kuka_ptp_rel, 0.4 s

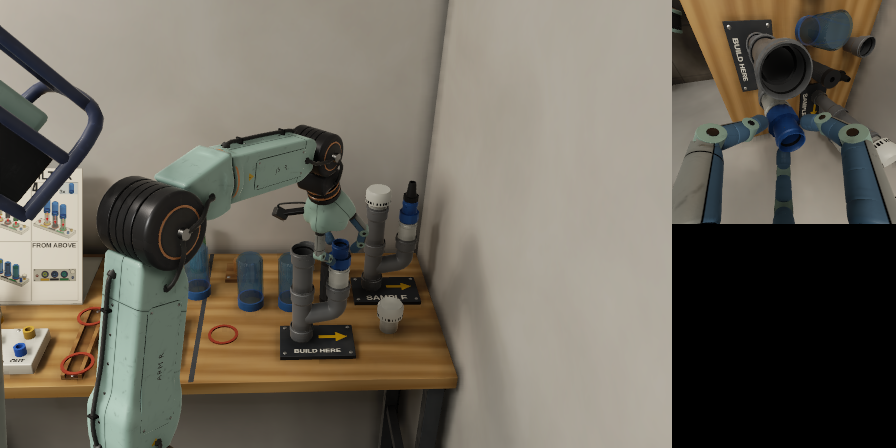R joints 16 -4 91 4 59 -4, 489 -124 236, 34 -10 -93, 91 -19 36, 44, tips 0 -29 146, 26 15 146, -26 14 147. Torso joints 85. Base. Camera -528 -415 896, 83 24 -50, 30 -95 4

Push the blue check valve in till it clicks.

PTP_REL {A1 0.41, A2 6.76, A3 -15.94, A4 -0.11, A5 18.11, A6 0.26}
GRIP(31.7)
SET_thumb({thumb_x 0.0, thumb_y 8.4, thumb_z 0.4})
SET_index({index_x -7.6, index_y -4.2, index_z 0.0})
SET_middle({middle_x 8.0, middle_y -4.7, middle_z -0.2})
